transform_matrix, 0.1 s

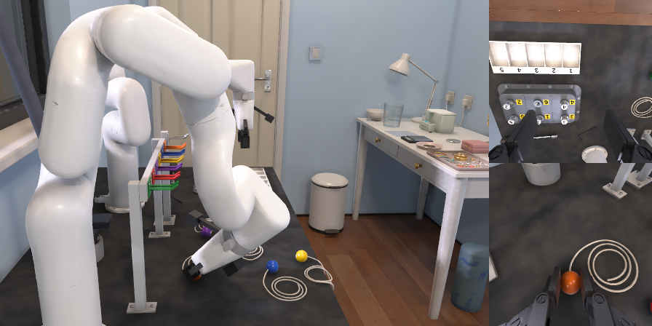R 284 -134 33, -55 46 -70, 64 77 0, 28. L 465 441 186, 2 -3 -100, -3 -100 2, 89. Camera 264 -987 547, 14 95 -29, 99 -14 2
right matrix: -0.536 0.643 -0.546 0.284 0.451 0.765 0.459 -0.134 0.714 0.000 -0.701 0.033; gripper: 0.028
left matrix: 0.999 -0.033 0.025 0.465 -0.033 -0.999 -0.026 0.441 0.025 0.025 -0.999 0.186; gripper: 0.089

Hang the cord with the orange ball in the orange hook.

right matrix: -0.536 0.643 -0.546 0.286 0.451 0.766 0.459 -0.135 0.713 0.000 -0.701 0.040; gripper: 0.022
